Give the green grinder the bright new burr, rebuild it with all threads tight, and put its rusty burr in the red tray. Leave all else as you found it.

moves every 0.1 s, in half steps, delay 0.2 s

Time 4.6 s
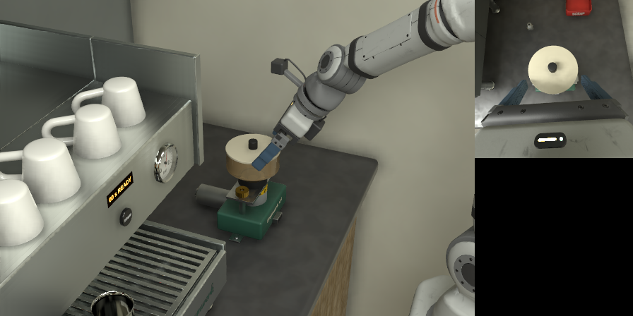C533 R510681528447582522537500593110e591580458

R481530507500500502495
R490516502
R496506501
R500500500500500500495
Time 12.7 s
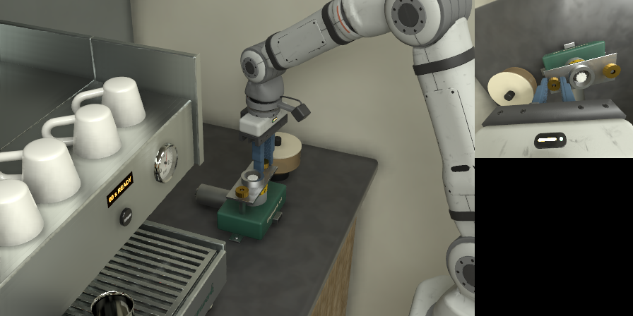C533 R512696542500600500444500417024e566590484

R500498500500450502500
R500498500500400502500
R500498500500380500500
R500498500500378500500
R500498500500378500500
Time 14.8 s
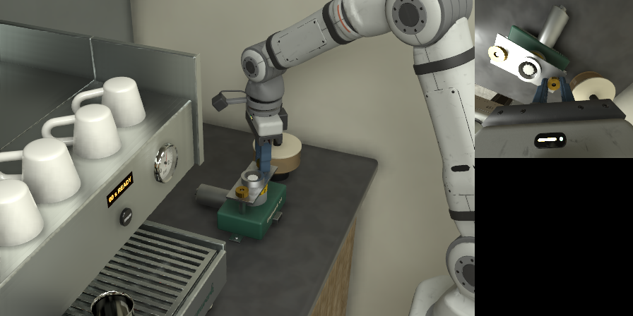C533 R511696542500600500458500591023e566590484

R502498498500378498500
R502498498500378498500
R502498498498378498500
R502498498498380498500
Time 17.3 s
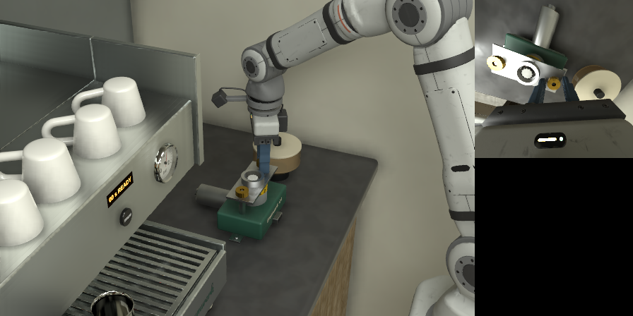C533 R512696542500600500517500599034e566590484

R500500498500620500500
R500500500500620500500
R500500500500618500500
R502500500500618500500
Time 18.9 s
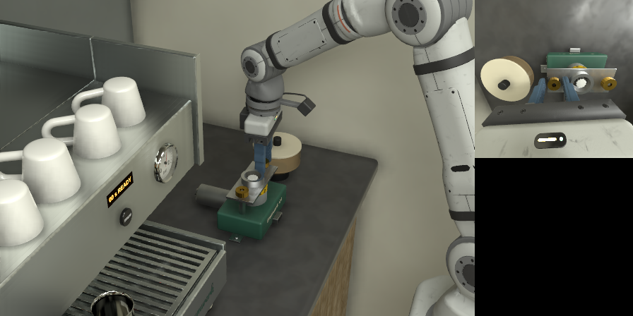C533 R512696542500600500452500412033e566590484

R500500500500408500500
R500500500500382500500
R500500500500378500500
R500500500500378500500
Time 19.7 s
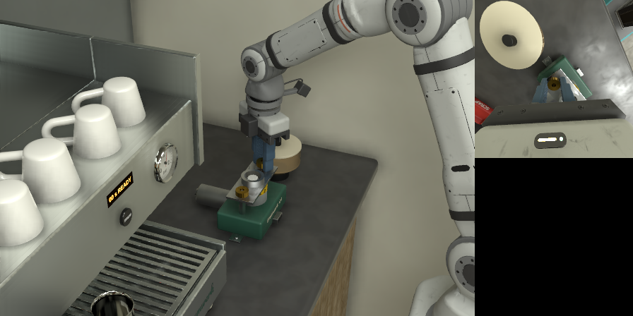C533 R512696542500600500561500421024e566590484

R500500498498380500500
R503500496498380500500
R503500496500378500500
R503500496500378500500
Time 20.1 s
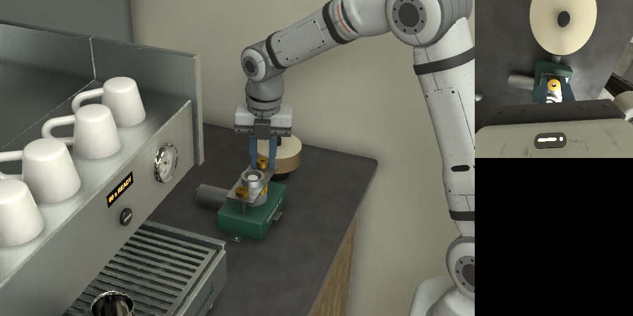C533 R511696543500600500600500510024e566590484

R503500496498378498500
R504500499498380498500
R504500499500380498500
R504500499500378500500
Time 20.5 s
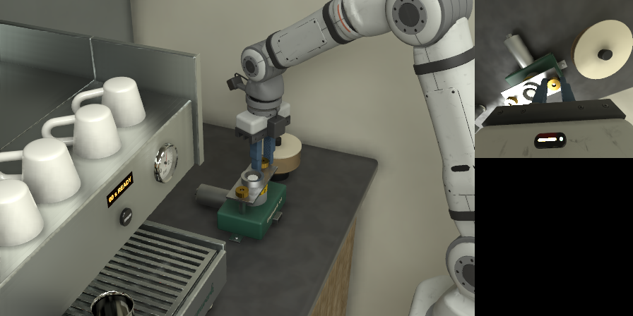C533 R511696542500600500554500584024e566590484

R504500499500378498500
R504500499500380498500
R504500501500380498500
R504500501500378500500
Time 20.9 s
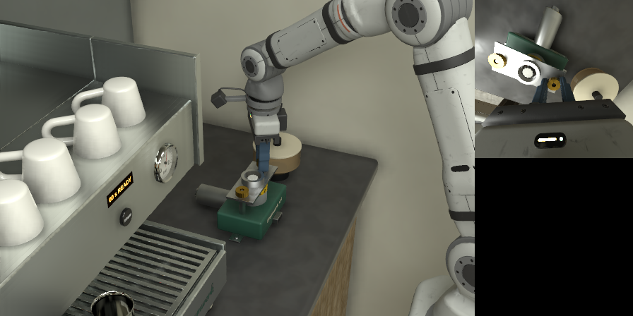C533 R511696542500600500468500595024e566590484

R504500501500378500500
R504500501500380498500
R504500501500380498500
R504500501500378500500
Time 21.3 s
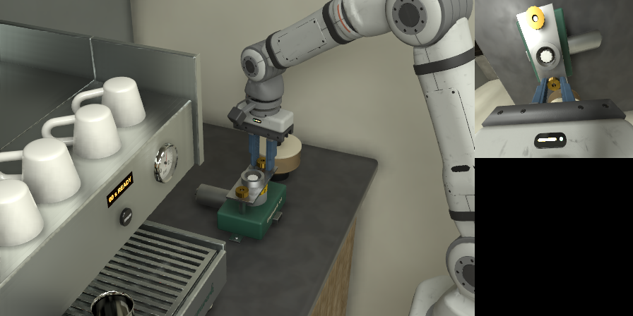C533 R511696542500600500406500534024e566590484

R502500502500386500500
R502500502500428498500
hold
hold
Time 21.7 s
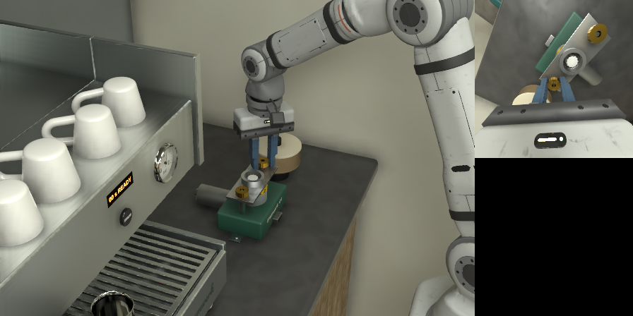C533 R511696542500600500411500454024e566590484

hold
R502500500500506500510
R502500500500518500500
R502500500500558498500
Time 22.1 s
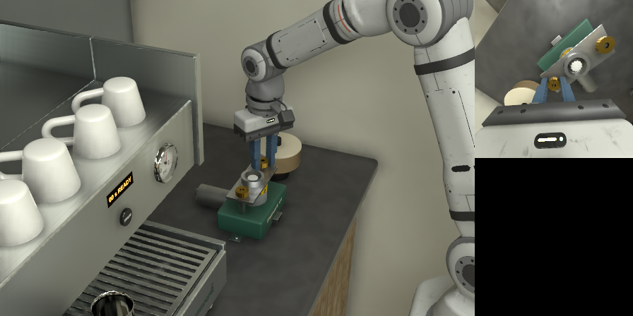C533 R511696542500600500413500450024e566590484

R500500500500598498500
R500500500500616500500
R500500500500618500500
R500498500500618500500
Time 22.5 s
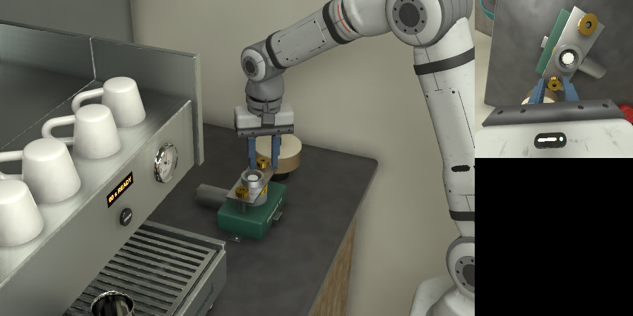C533 R512696542500600500400500509034e566590484

R500500500500618500500
R500500500502618500500
R500500500502620500500
R500498500500620500500
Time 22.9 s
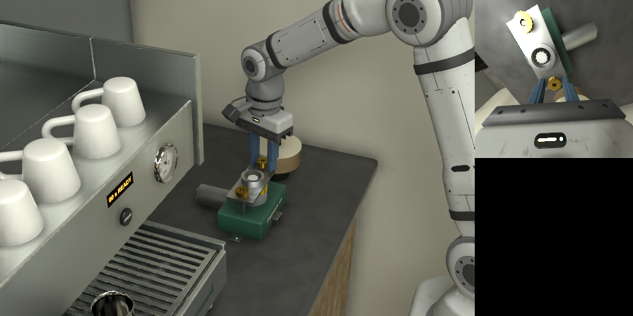C533 R512696542500600500435500576034e566590484

R500500500500618500500
R500500500500618500500
R500500500500618500500
R500500500500620500500
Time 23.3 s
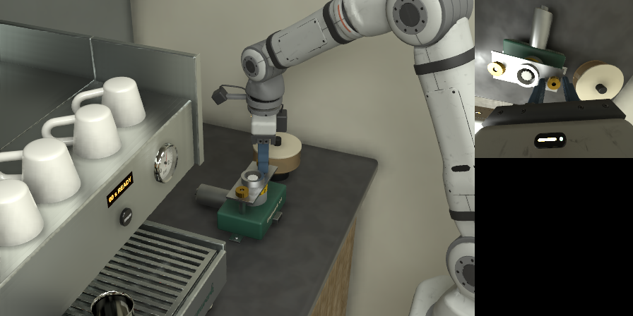C533 R512696542500600500528500596034e566590484

R500500500500620500500
R500498500500618500500
R500498500500618500500
R502500500500618500500
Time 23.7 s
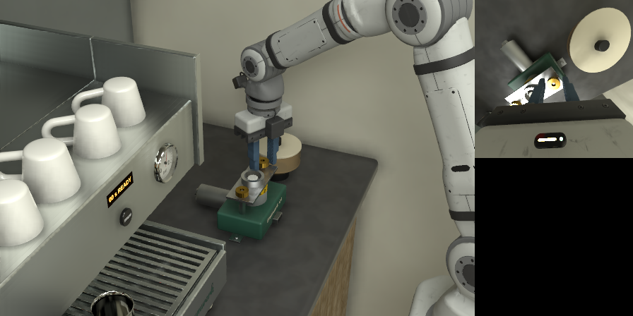C533 R512696542500600500592500540034e566590484

R500500500500618500500
R500500500502620500500
R500500500502620500500
R500500500500618500500
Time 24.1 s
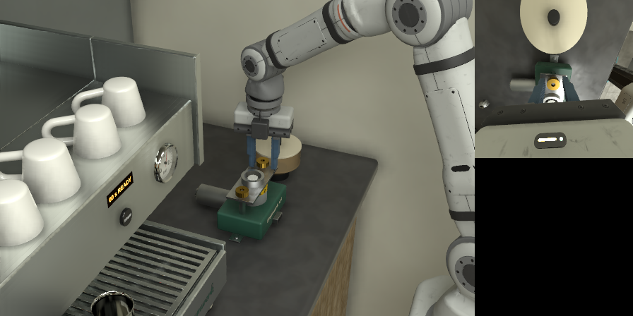C533 R512696542500600500589500454034e566590484

R500500500500618500500
R500500500502620500500
R500498498502620500500
R500498500500618500500
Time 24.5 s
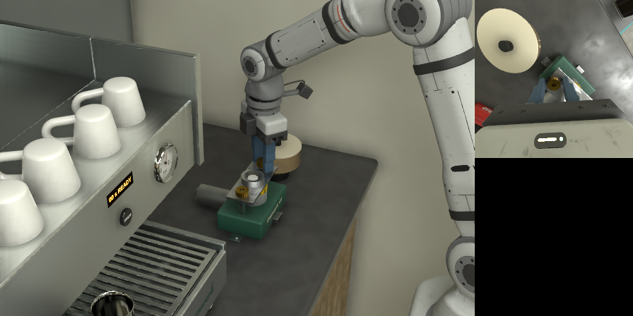C533 R512696542500600500521500402034e566590484

R500500500500610500480
R500500500500576500500
R500500500502528500500
R502500500500462500500
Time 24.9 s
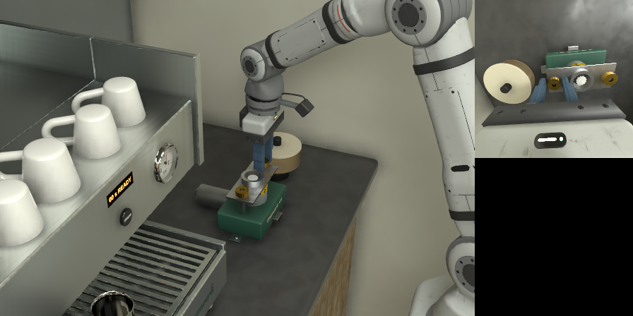C533 R512696542500600500449500414026e566590484

R502498500500408500500
R502498500500384500500
R500498500500378500500
R500498500500378500500
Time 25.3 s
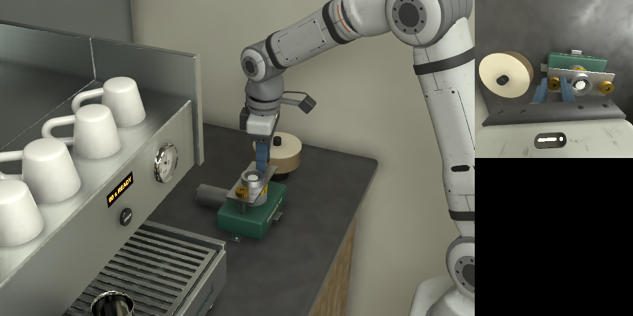C533 R512696542500600500499500400024e566590484

R500498498498380500500
R500498498498380500500
R500498498498378500500
R502498498498378500500
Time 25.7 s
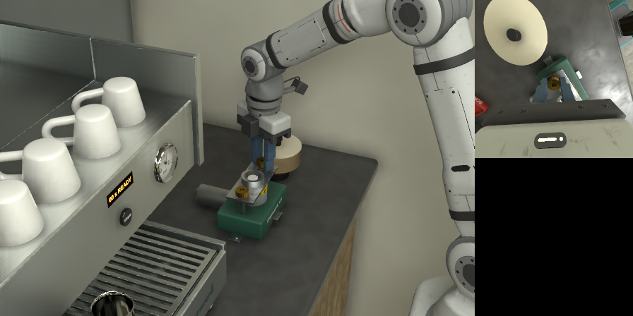C533 R511696542500600500577500437024e566590484

R502498498498380500500
R502498498498380500500
R502498498500378498500
R502498498500378498500
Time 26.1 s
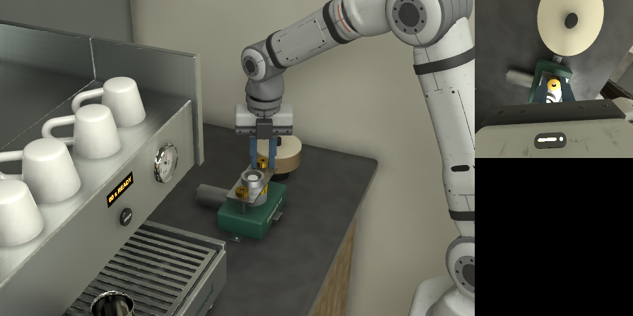C533 R511696542499600500600501510024e566590484

R502498498498380498500
R502498498498380498500
R504498499500378500500
R504498499500378500500
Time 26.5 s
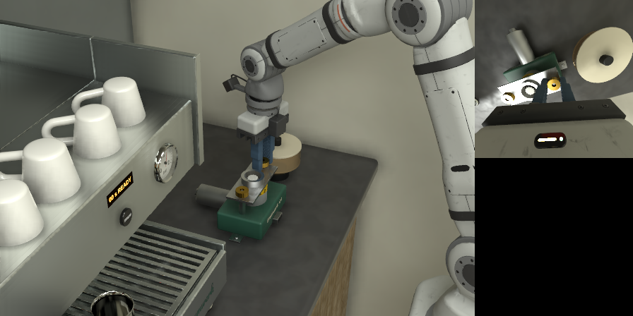C533 R511696542500600500545500589024e566590484

R504498499500380498500
R504498499500380498500
R504498501500378498500
R504498501500378498500
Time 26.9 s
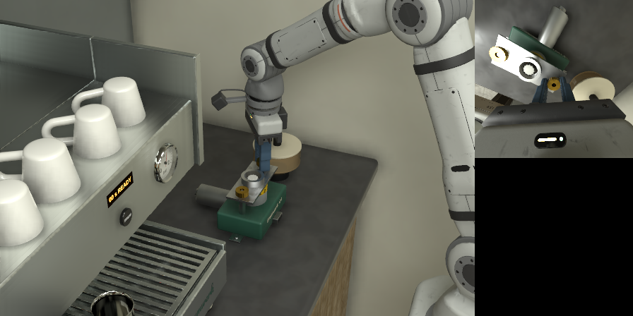C533 R511696542500600500458500591024e566590484

R504498501500380498500
R504498501500380500500
R504498501500378500500
R502498500500378498500
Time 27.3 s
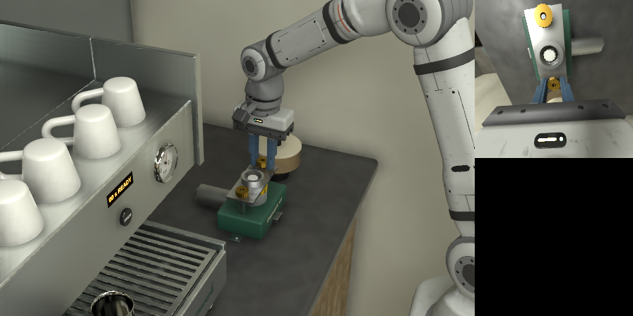C533 R511696542499600500403499524024e566590484

R502500500500388498500
R502500500500428500500
hold
hold
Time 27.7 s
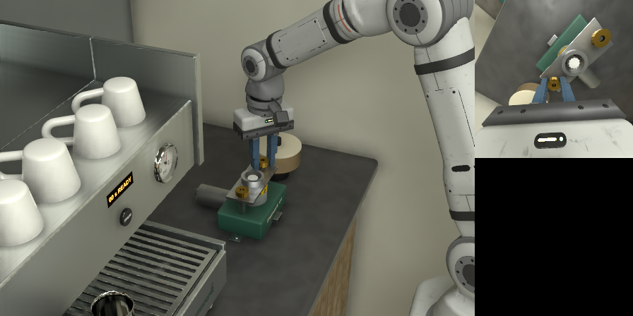C533 R511696542500600500411500454024e566590484

hold
R502500500500506498510
R502500500500518498500
R502500500500556500500
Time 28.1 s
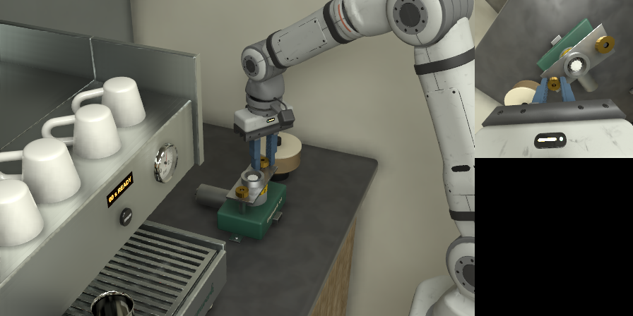C533 R511696542500600500413500451024e566590484

R502500500500596500500
R500498500500616500500
R500498500500618500500
R500500500500618500500
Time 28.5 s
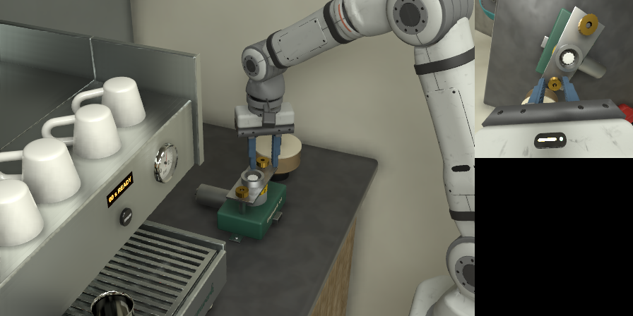C533 R512696542500600500400500498034e566590484

R500500500500620498500
R500500500500620498500
R500500500502618500500
R500500500502618500500
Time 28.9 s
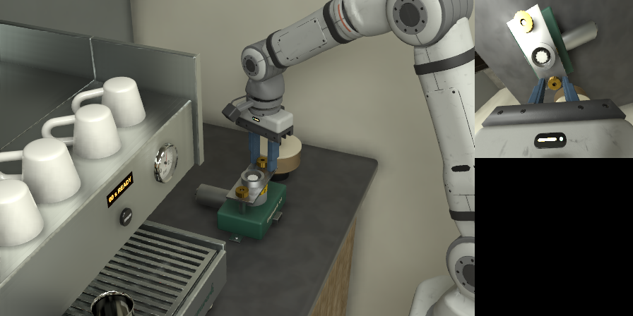C533 R512696542500600500444501583034e566590484

R500498500500618500500
R500500500500620500500
R500500500500620500500
R500500500500618500500
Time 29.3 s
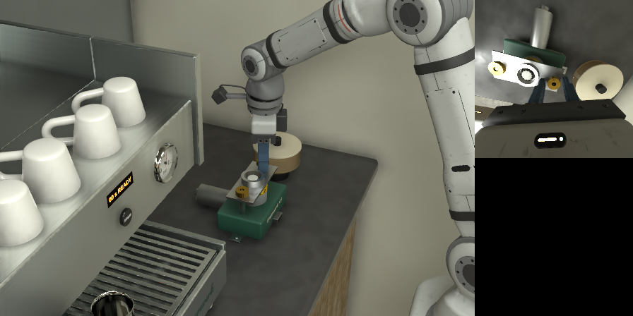C533 R512696542500600500528500596034e566590484

R500500500500618500500
R500500500500618500500
R500498500500620500500
R500498500502620500500
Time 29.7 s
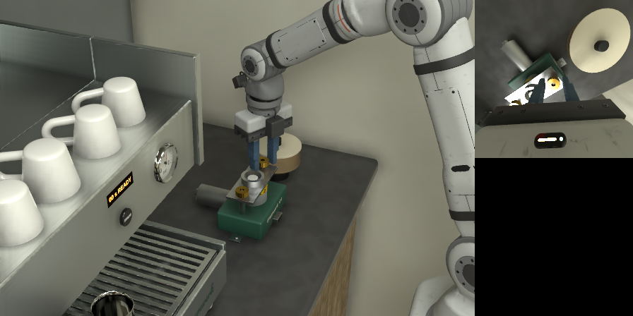C533 R512696542500600500592500540034e566590484

R500500500502618500500
R500500498500618500500
R500500500500618500500
R500500500500618500500
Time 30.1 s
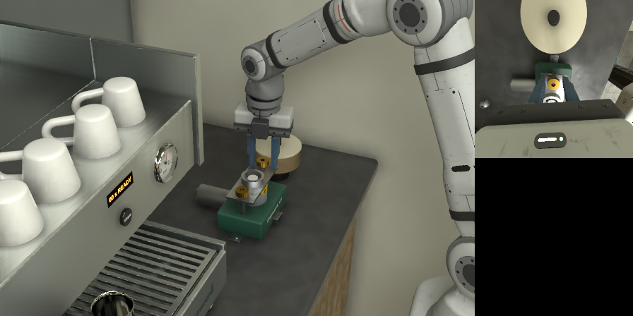C533 R512696542500600500589500454034e566590484

R500500500502620500500
R500500500502620500500
R500498500500618500500
R500498500500618500500
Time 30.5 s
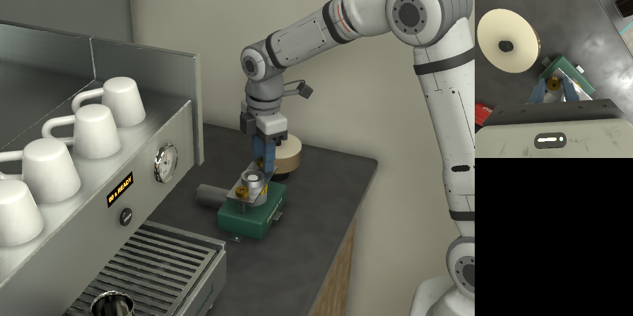C533 R512696542500600500521500402034e566590484

R500500500502612500480
R500500500502576500500
R500500500500528500500
R502500500500462500500
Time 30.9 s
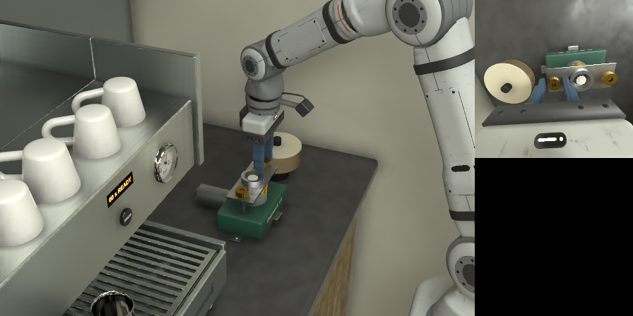C533 R512696542500600500449500414029e566590484

R502500500500408500500
R502500500500384500500
R500500500498378500500
R500500500498378500500
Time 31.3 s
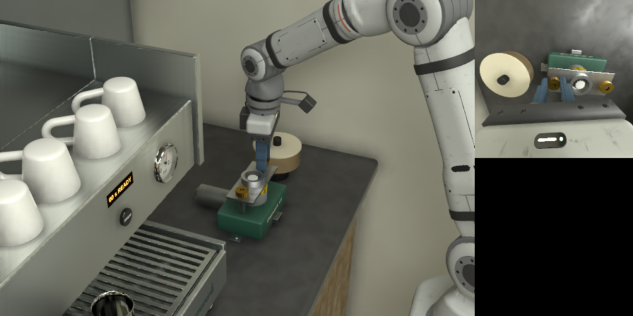C533 R512695542500600500487500401023e566590484

R500500498500378500500
R500500498500380500500
R502500498498380500500
R502500498498378500500
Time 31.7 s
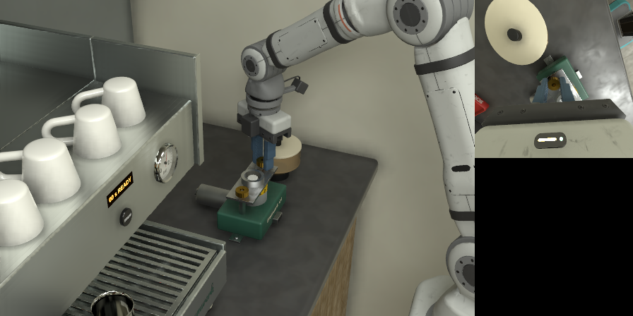C533 R511695542500600501570501429023e566590483

R502500498498378498500
R502500498498380498500
R502500498498380498500
R502500498500378498500
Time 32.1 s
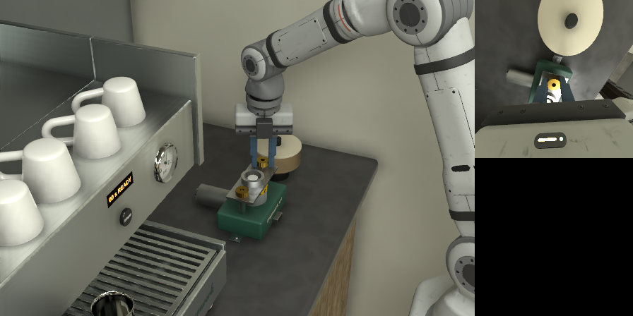C533 R511695542499600500598500521023e566590484

R502500498500378498500
R502500498500380498500
R504500499500380498500
R504500499500378498500
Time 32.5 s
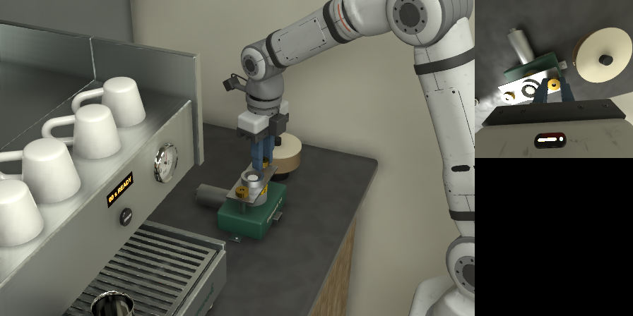C533 R511695542499600500545500589023e566590484

R504500499500378498500
R504500499500378498500
R504500501500380498500
R504500501500380498500
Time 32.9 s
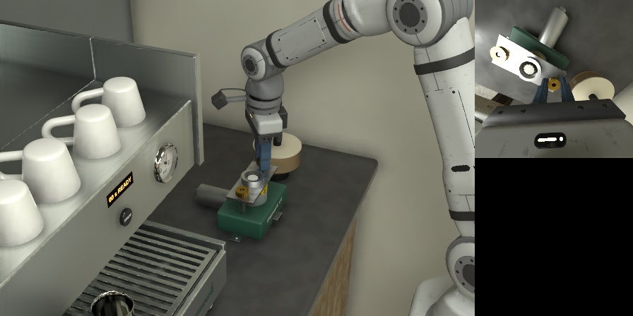C533 R511695542499600500468500595023e566590484

R504500501500378498500
R504500501500378498500
R504500501500380498500
R502500500500380498500
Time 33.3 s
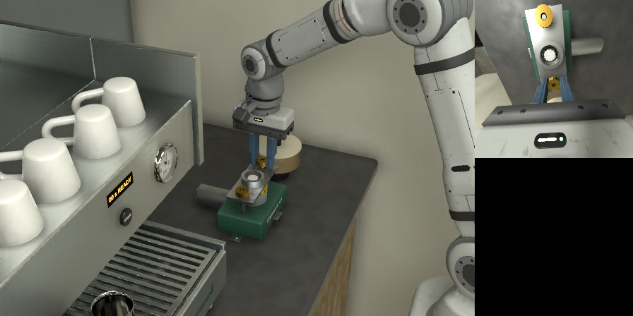C533 R511695542500600500403500523023e566590484

R502500500500386500500
R502500500500428500500
R502500500500474498500
hold
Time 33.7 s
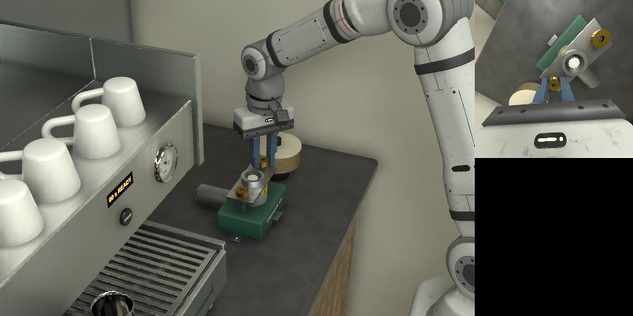C533 R511695542500600500413500451023e566590484

hold
R502500500500506500511
R502500500500518500500
R502500500500556498500
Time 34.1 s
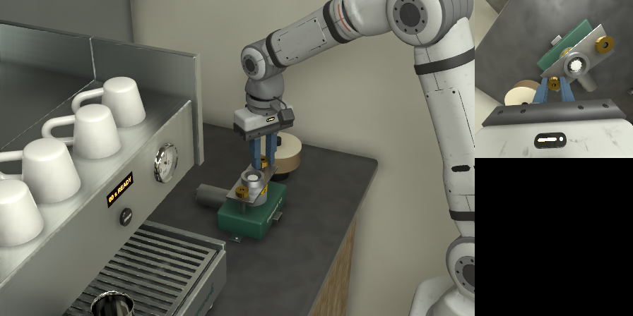C533 R511695542500600500413500451025e566590484

R500500500500596498500
R498500500502614500500
R500500500502616500500
R500498500500616500500
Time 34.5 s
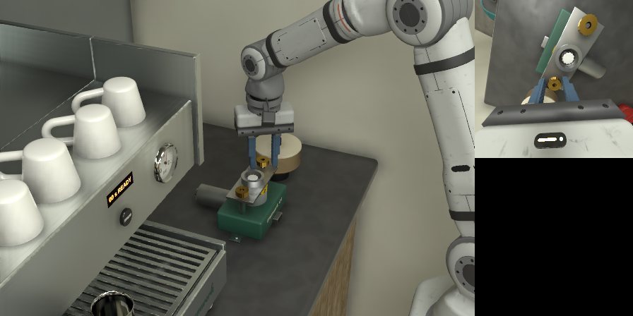C533 R512695542500600500400500509034e566590484

R500498500500618500500
R500500500500618500500
R500500500500616500500
R500500500500616500500
